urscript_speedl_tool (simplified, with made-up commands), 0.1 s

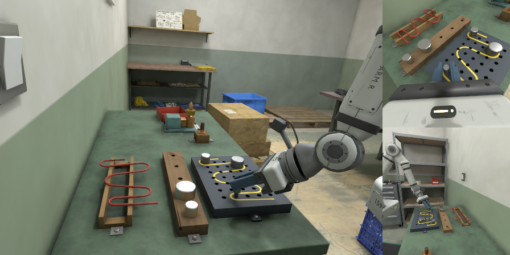R 131 305 518, -68 59 43, 54 0 84, 17. Camera 371, 2 33 95, 100 -7 0

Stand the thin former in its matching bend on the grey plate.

speedl(in_tool([-0.029, -0.002, 0.023, 0.00, 0.00, 0.00]), a=5)
rq_move(255)
